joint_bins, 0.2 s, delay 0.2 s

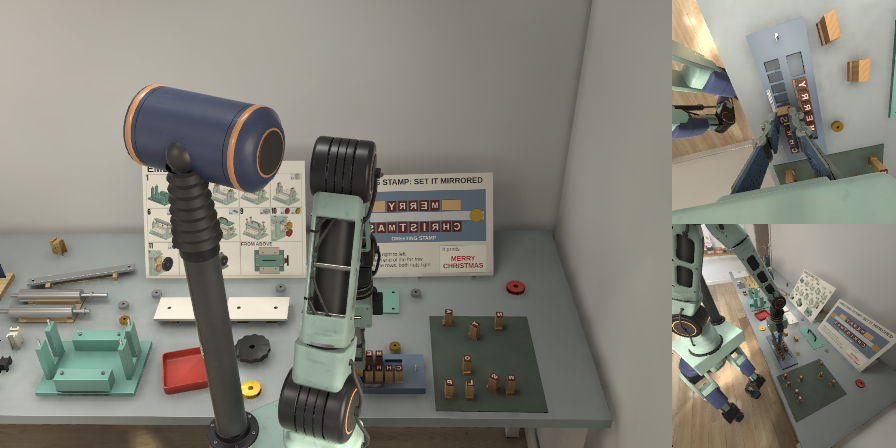R joints -42 20 11 132 -8 28 90, 246 272 884, 0 0 -100, 52 86 -1, 17. Torso joints 357. Base. Camera -286 -713 2015, 37 73 -58, 88 -47 -4

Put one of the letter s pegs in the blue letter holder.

128 128 128 128 128 128 128 17 128 128 128 128
